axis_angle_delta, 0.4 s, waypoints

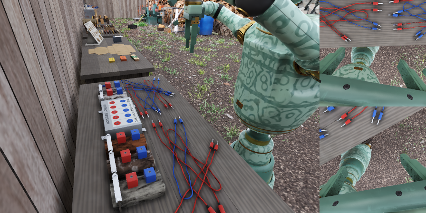R 341 -330 323, 0 0 -100, 0 -100 0, 110. L 409 -41 431, 0 0 -100, 0 -100 0, 110. Base. Camera 588 739 578, -6 -86 -51, -100 7 0

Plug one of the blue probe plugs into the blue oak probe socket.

right position: 0.1 0.0 0.0
left position: 0.1 0.0 0.0
base: 4.2 -10.6 4.0
